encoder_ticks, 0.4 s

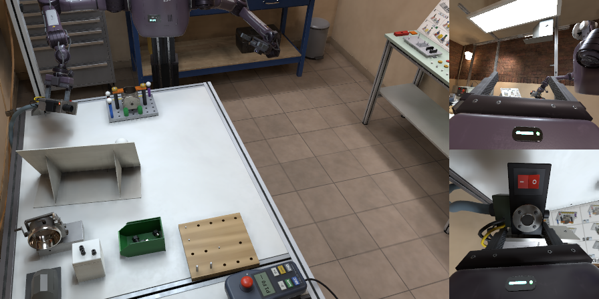R joints 94 84 -103 102 -50 -23 116, 558 -483 199, 57 -21 -79, 28 96 -5, 72. L joints 121 140 -131 96 -44 101 -148, 250 442 320, 45 -69 57, -84 -55 0, 110. Torso joints 852. Base. Camera 2182 13 1282, -75 12 -65, 13 99 3
3121,2999,881,3206,1478,1785,3369,72,3420,3645,558,3146,1551,3197,363,110,852,0,0,2048

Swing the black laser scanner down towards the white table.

3091,3075,891,3319,1632,1653,3558,63,3418,3643,556,3143,1554,3201,362,110,852,0,0,2048
